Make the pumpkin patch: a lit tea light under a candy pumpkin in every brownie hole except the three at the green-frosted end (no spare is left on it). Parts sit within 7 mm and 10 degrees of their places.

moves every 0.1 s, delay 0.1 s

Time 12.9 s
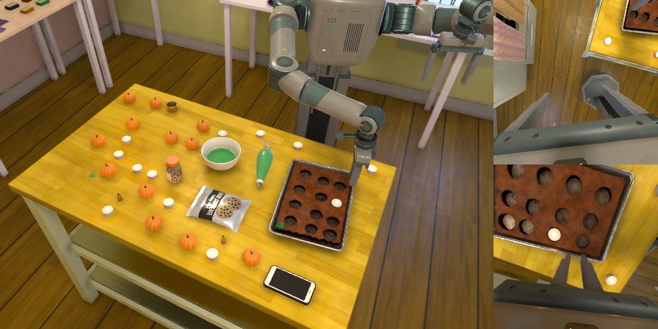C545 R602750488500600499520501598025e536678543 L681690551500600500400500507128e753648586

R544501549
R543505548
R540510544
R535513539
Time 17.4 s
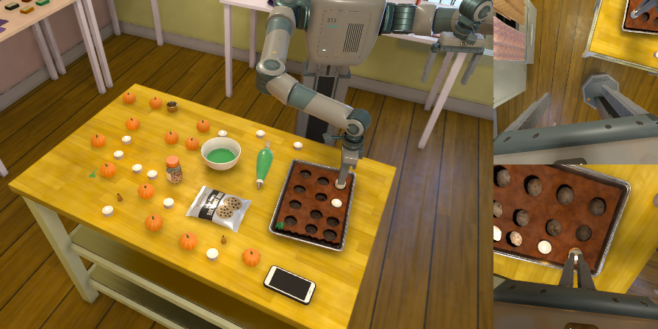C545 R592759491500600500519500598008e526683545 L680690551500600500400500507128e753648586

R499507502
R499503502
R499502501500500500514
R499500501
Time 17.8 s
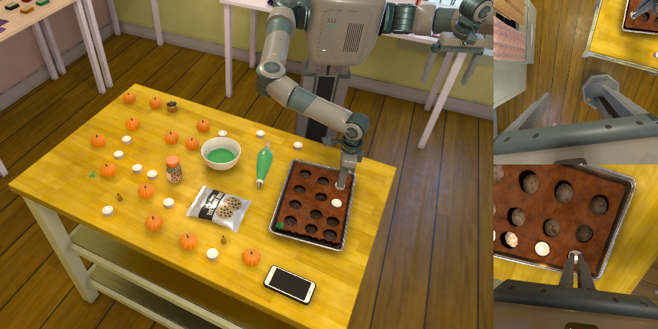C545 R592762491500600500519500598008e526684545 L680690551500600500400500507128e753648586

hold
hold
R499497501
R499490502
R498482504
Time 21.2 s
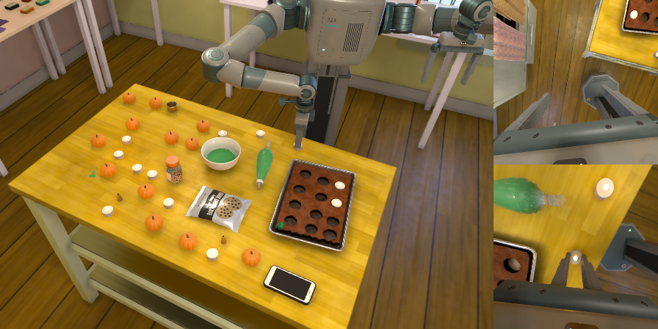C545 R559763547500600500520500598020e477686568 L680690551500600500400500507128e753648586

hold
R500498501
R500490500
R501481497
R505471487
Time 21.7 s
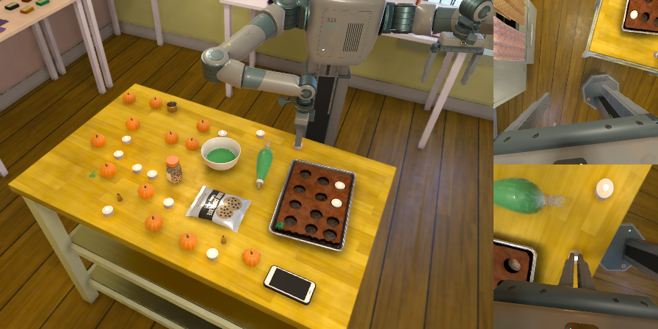C545 R559763547500600500520500598008e477686568 L680690551500600500400500507128e753648586

R510466475
R515467460
R519472448e529481477
R522480440
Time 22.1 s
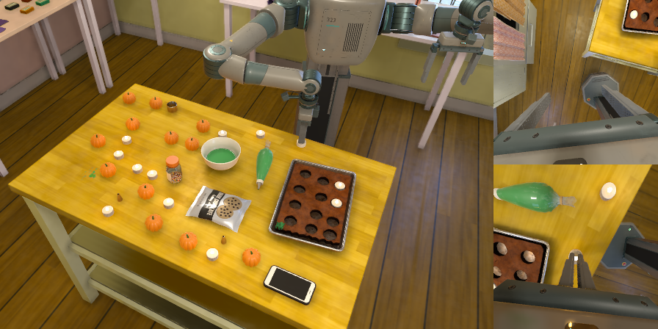C545 R562753540500600500520500598008e481680564 L680690551500600500400500507128e753648586

R523487436
R524494435
R524501436
R522508441
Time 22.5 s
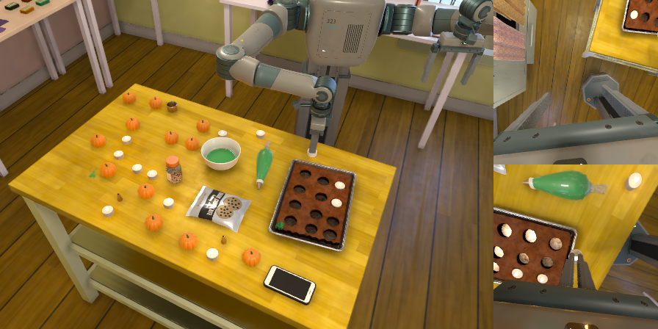C545 R570748519500600501520499598008e493676556 L680690551500600500400500507128e753649586

R519513448
R513517461
R508518475
R503514488
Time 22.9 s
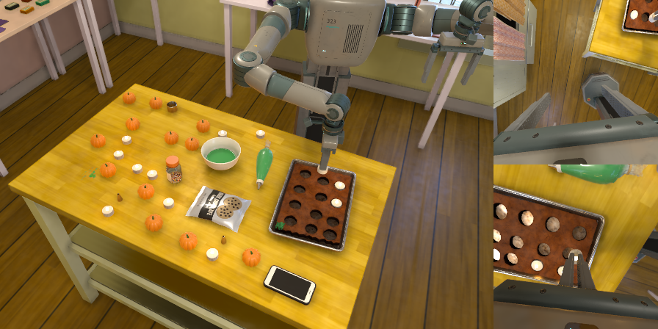C545 R577751501500600501520499598008e508678549 L681690551500600500400500507128e753649586

hold
hold
hold
hold
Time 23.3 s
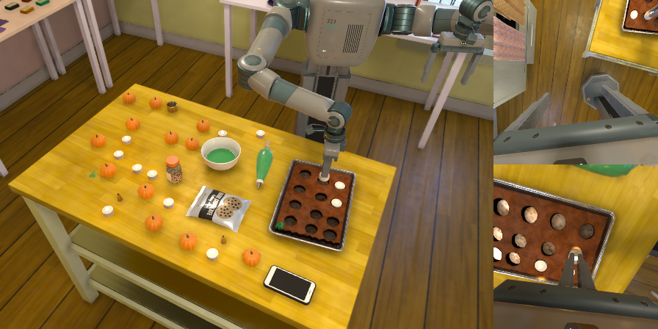C545 R578755497500600500520500598008e510681549 L680690551500600500400500507128e753649586

R500507501
R500514501
R500518501
R500516501
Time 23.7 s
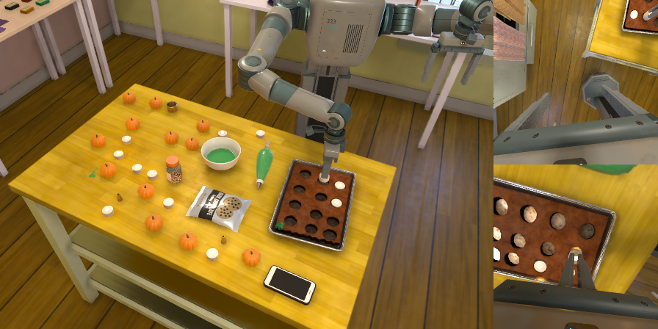C545 R578757497500600500520500598008e510682549 L681690551500600500400500507128e753649586

R499511501
R499507501
R499504501
R499502501500500499514
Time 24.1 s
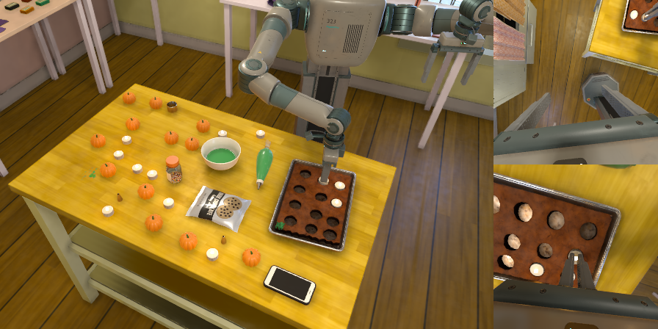C545 R578762497500600500520500598008e511684549 L680690551500600500400500507128e753649586

hold
hold
hold
R499497501
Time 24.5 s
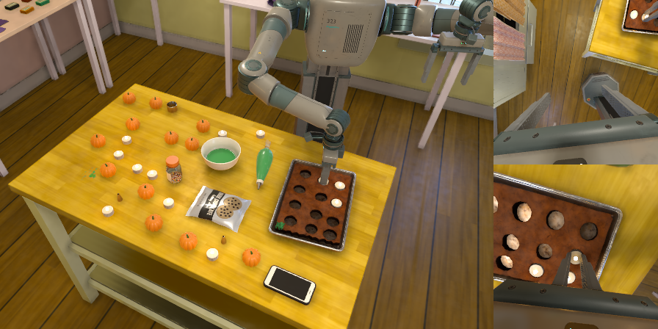C545 R578762497500600500520500598022e511685549 L680690551500600500400500507128e753649586

R499490502
R498482504
R492476516
R484475530500500500503
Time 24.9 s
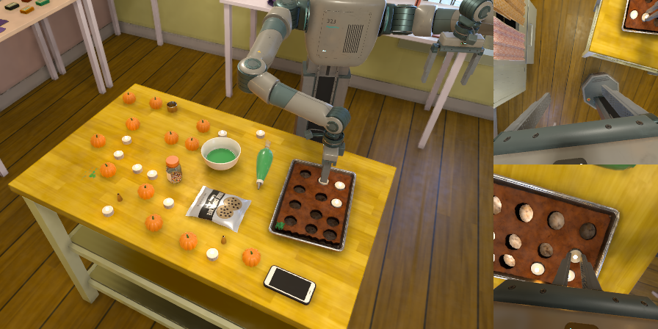C545 R578759498500600500520500598022e510684549 L681690551500600500400500507128e753649586

R475478544
R468482553e454487521
R464487558
R462491559
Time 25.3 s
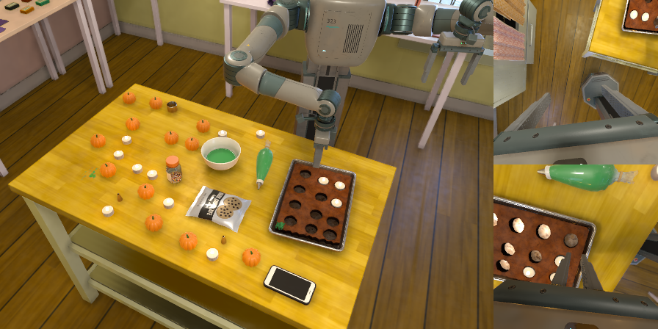C545 R570752511500600499520501598025e498679553 L680690551500600500400500507128e753649586

R460494559
R458495557
R456497556
R454499555
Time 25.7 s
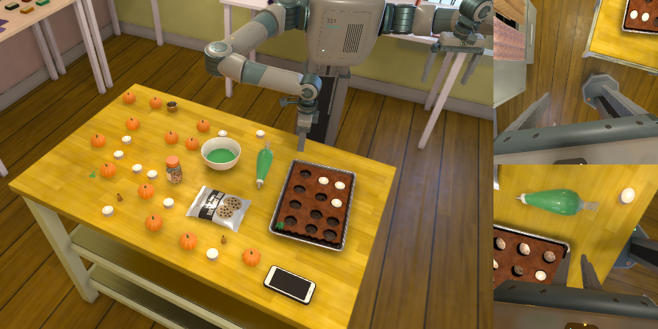C545 R557750530501600499520501598025e481677564 L680690551500600500400500507128e753649586

R453501554
R452502553
R451505551e457500553
R450507549e459500557
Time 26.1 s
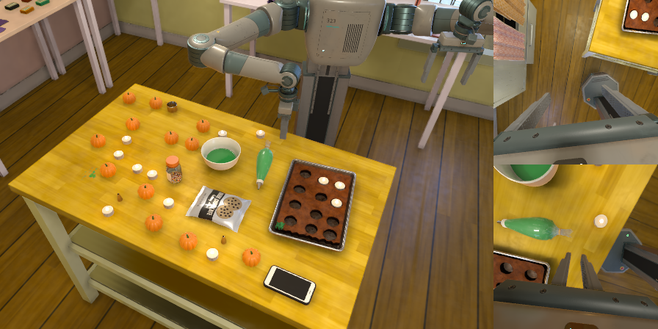C545 R541750547501600499520500598025e465678579 L680690551500600500400500507128e753649586

R453510545e464500556
R458513538
R468515528
R478515519500499501500
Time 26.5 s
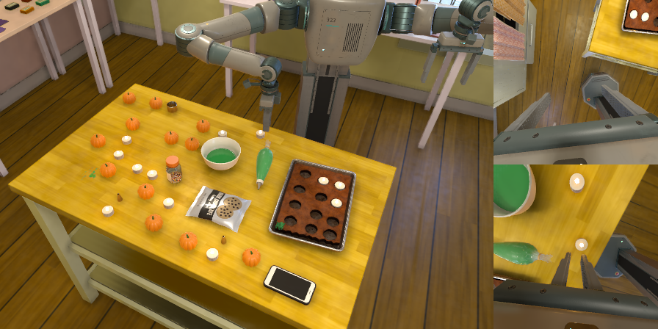C545 R526754561501600500520500598025e451678598 L680690551500600500400500507128e753648586

R488511510
R495506505
hold
hold
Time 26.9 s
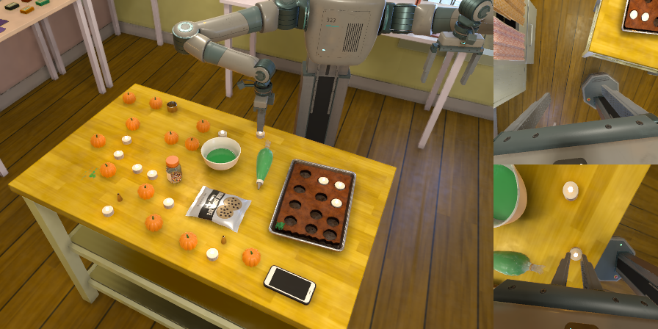C545 R522758565500600500519500598025e448679605 L680690551500600500400500507128e753648586

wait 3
R501499501
R502499500
hold
hold
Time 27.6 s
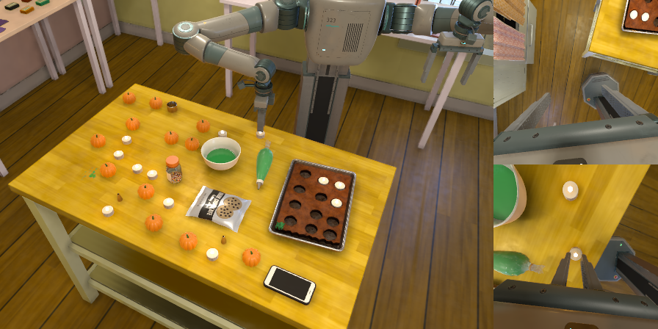C545 R522758565500600500519500598025e448679605 L680690551500600500400500507128e753648586

R500499501
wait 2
R499507502
R498514502
R499517502
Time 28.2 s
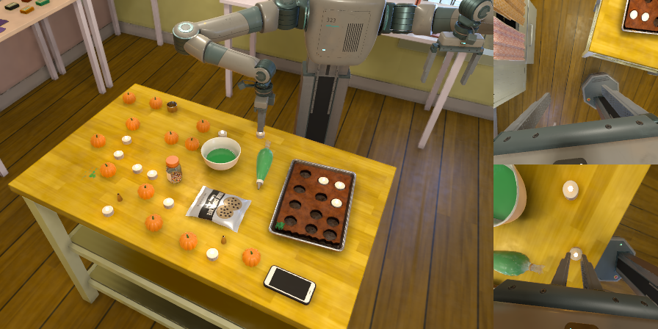C545 R522759565500600500519500598025e448680605 L680690551500600500400500507128e753648586

R499513501
R500507501
hold
hold
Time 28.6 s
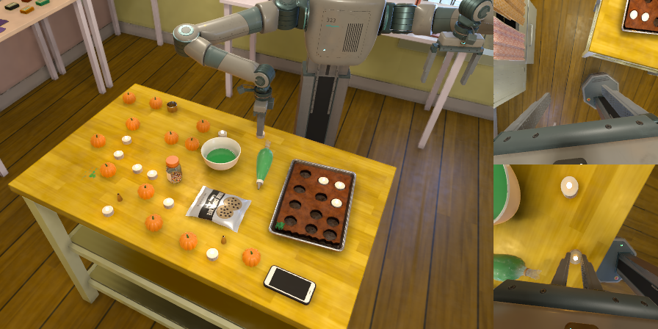C545 R521763565500600500519500598025e448682605 L680690551500600500400500507128e753648586

R500499501500501500482
hold
hold
hold
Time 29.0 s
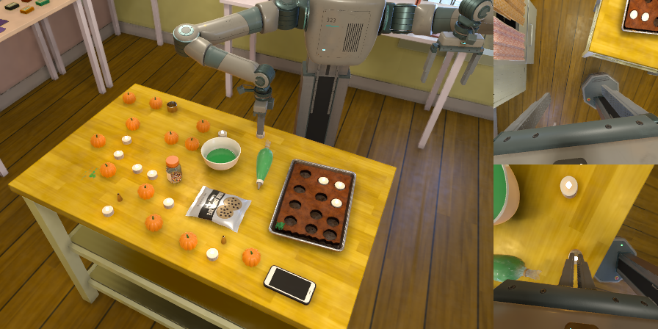C545 R521763565500600500520500598008e448682605 L680690551500600500400500507128e753648586

R501498501
R501491501
R503482499
R509471493
R518465486
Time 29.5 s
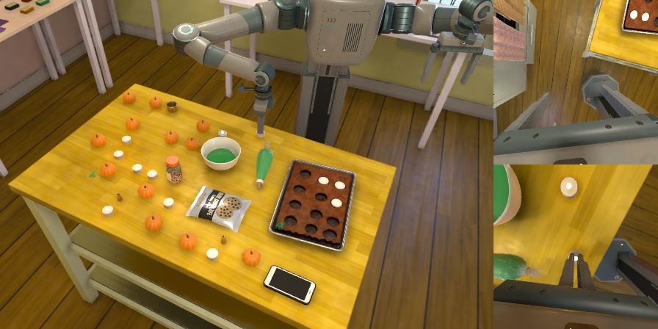C545 R522761565500600500520500598008e448681605 L680690551500600500400500507128e753648586

R529464474e519483460
R538469465
R543476457
R544482453
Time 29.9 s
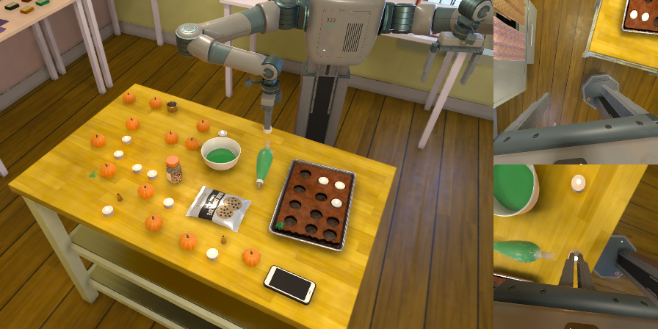C545 R531749555500600500520500598008e457676589 L680690551500600500400500507128e753648586

R543488450
R541493448
R539498446
R537501444
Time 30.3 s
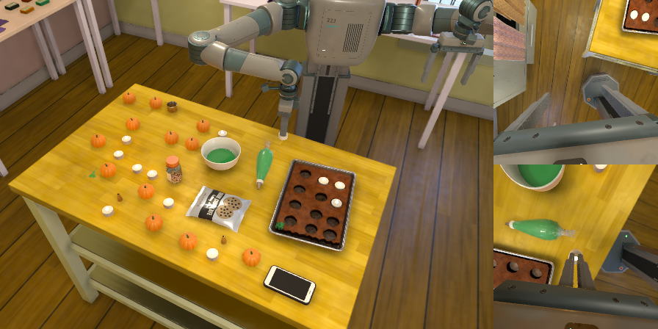C545 R544745541500600501520499598008e467675576 L680690551500600500400500507128e753648586

R534506442e545503462
R531509441e544504466
R526514445e541506471
R520517452
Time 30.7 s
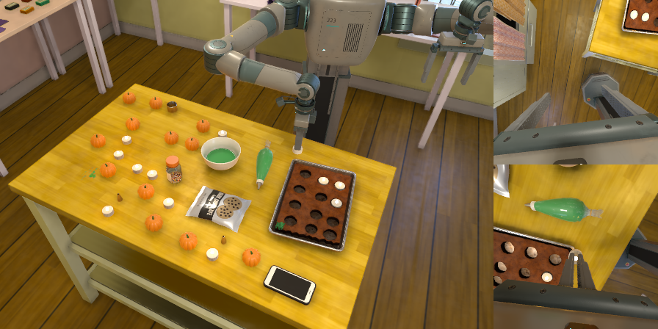C545 R556747521500600501520499598008e483675563 L680690551500600500400500507128e753648586

R513519465
R508519477
R503514488
R500507495
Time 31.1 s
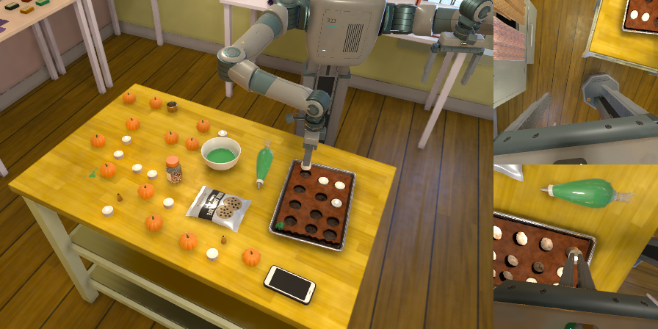C545 R563753508500600501520499598008e493678556 L681690551500600500400500507128e753648586

hold
hold
hold
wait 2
R498499501
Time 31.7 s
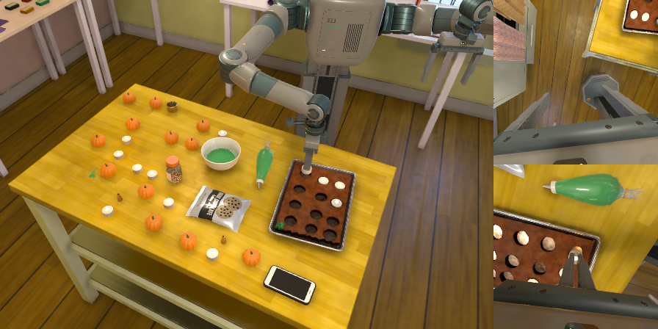C545 R563755506500600500520500598008e494679556 L680690551500600500400500507128e753648586

hold
hold
hold
R499507502
R499514502
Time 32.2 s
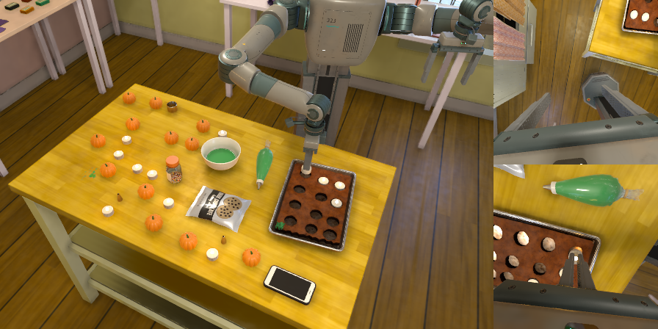C545 R562755506500600500520500598008e494679556 L680690551500600500400500507128e753648586

R499518502
R499516501
R499512501
R499508501
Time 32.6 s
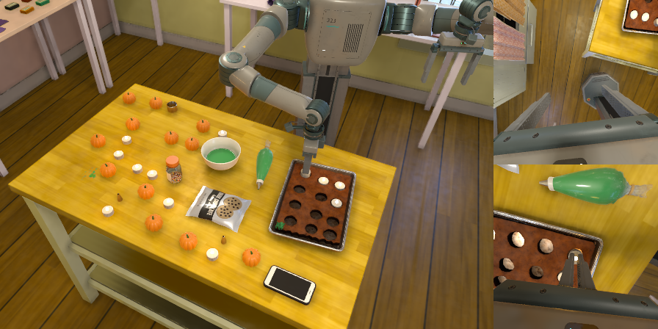C545 R562760506500600500520500598008e494682556 L680690551500600500400500507128e753648586

R500504501
R500501501500500499514
R500500501
hold
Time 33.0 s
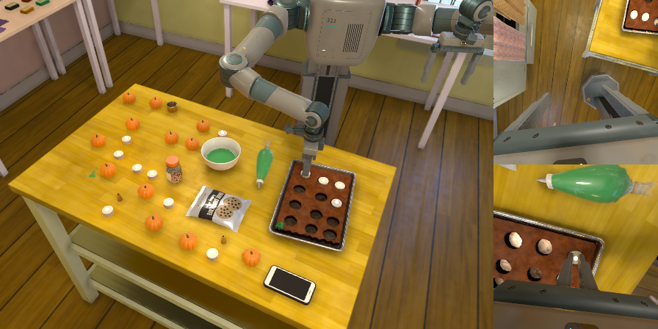C545 R562762506500600500520500598023e494684556 L680690551500600500400500507128e753648586

hold
R499498501
R499491502
R496482503
R487474510
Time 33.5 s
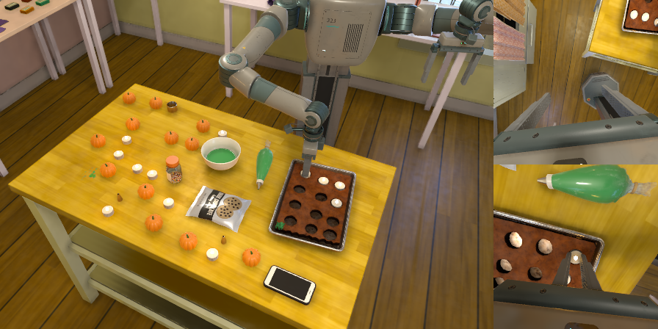C545 R562761506501600500520500598022e494684556 L680690551500600500400500507128e753648586

R475471519500500500503
R461473529
R452477535
R446483539
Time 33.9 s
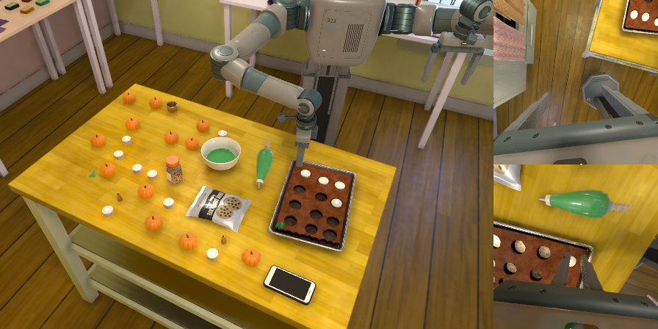C545 R554752512501600500520500598025e486679560 L681690551500600500400500507128e753648586

R444487541
R443491541e451492547
R444493542
R444495542
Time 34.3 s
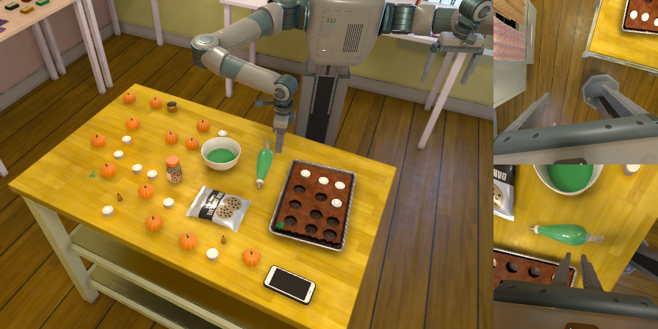C545 R535748525501600500520500598025e469676574 L680690551500600500400500507128e753648586

R444497542
R443499542
R443501542
R444503542
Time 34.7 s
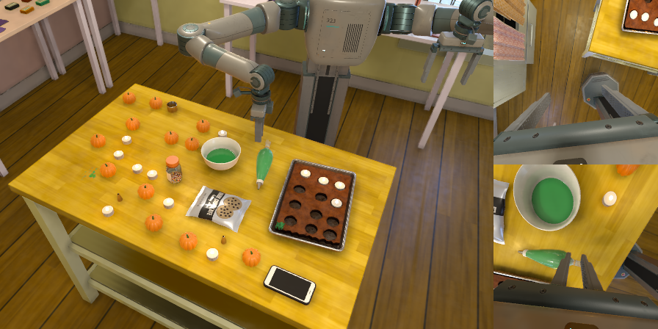C545 R516747539501600500520500598025e454675593 L680690551500600500400500507128e753649586

R444504542
R444507542500499501500e476497564
R445510541
R450514538
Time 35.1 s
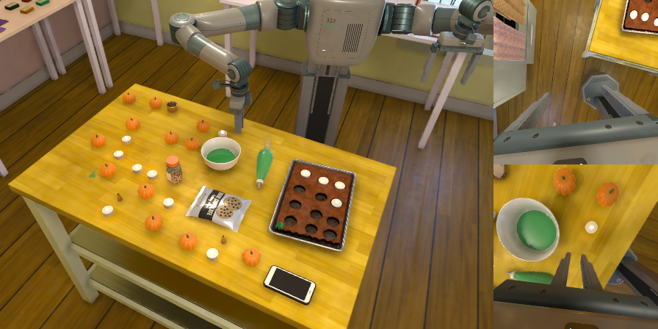C545 R497749552501600500519500598025e444675615 L680690551500600500400500507128e753649586

R457517533
R468519524
R480519515
R490513508
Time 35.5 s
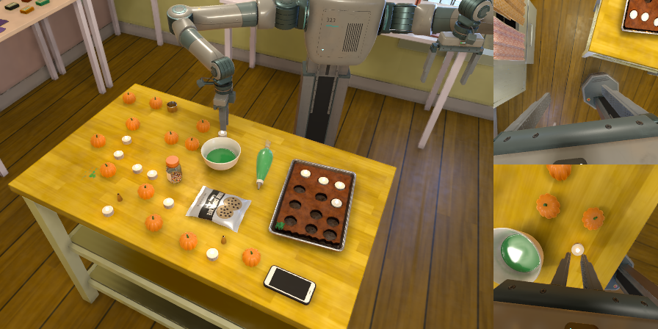C545 R483755562500600500519500598025e439675633 L680690551500600500400500507128e753648586

hold
hold
hold
hold
hold
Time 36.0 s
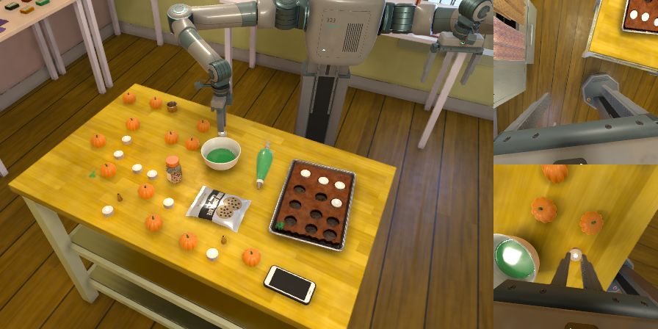C545 R482758563500600500519500598025e439676636 L680690551500600500400500507128e753648586

R501499501
R502499500
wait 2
R501499501
hold
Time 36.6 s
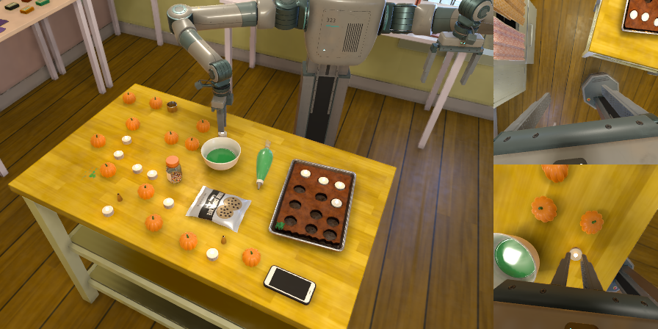C545 R482758563500600500519500598025e439676635 L680690551500600500400500507128e753648586

hold
R501507501
R501513501500501500500
R501516502
R501512501
R500507501
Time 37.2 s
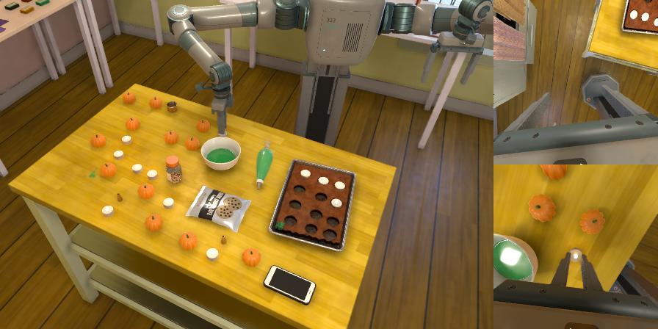C545 R482761563500600500520500598025e439677635 L680690551500600500400500507128e753648586

hold
hold
R501499501500500500482
hold
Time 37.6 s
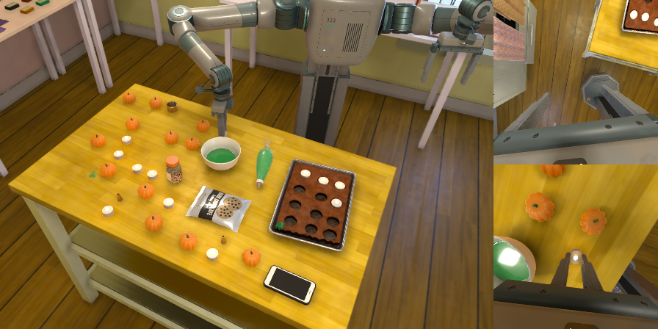C545 R482763563500600500520500598025e439677634 L680690551500600500400500507128e753648586

R501499501
hold
R501498501
R502491501
R506483499500501500500
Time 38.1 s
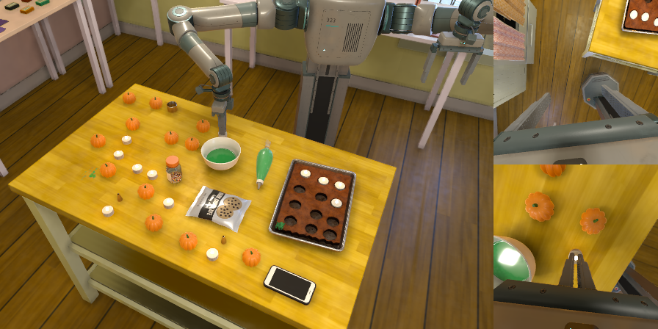C545 R482763563500600500520500598008e439677634 L680690551500600500400500507128e753648586

R516474493500504500500
R527469486500507500500
R539466478500510500500
R546467471500511500500e512494447
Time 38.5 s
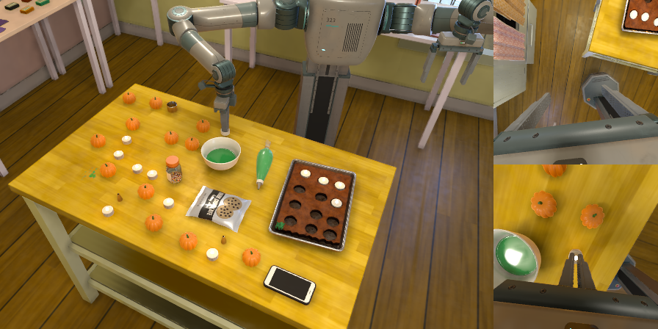C545 R486756561500600500523500597008e440676631 L680690551500600500400500507128e753648586

R549469465500513500500e517491438
R549473460500513500500
R546477456500514500500
R544480452500514500500
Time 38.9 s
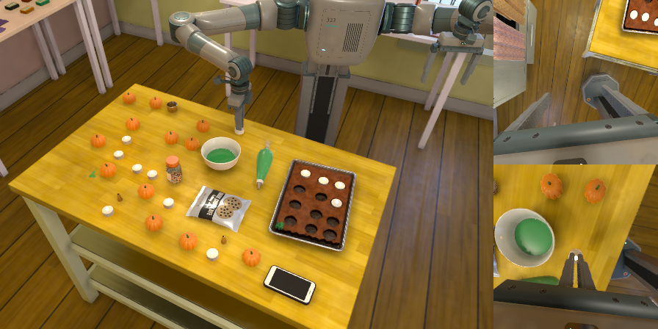C545 R502746550500600500537500593008e445674613 L680690551500600500400500507128e753648586

R537486451500514500500
R531493454499512500500
R522502464499509500500
R514508475499506500500
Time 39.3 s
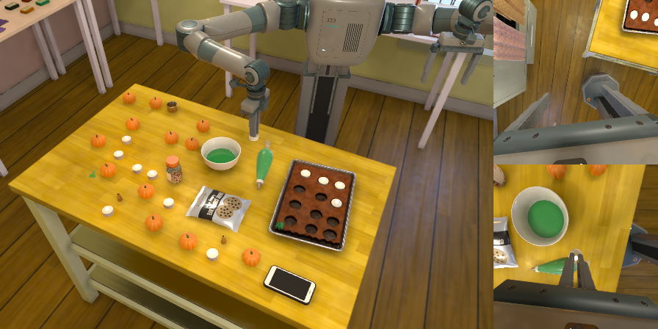C545 R516741532500600501552499585008e456673590 L680690551500600500400500507128e753648586

R507508487
hold
hold
hold
